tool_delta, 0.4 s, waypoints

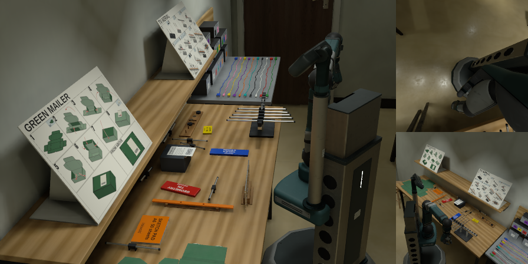R 578 813 2018, -31 80 51, 40 59 -70, 4, tips 15 33 125, 16 61 126, 6 43 74. Base. Camera 1025, -3 45 89, 100 7 0

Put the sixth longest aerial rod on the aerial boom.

R500500501500500500499t500500500i500500500m500500499 B526503619
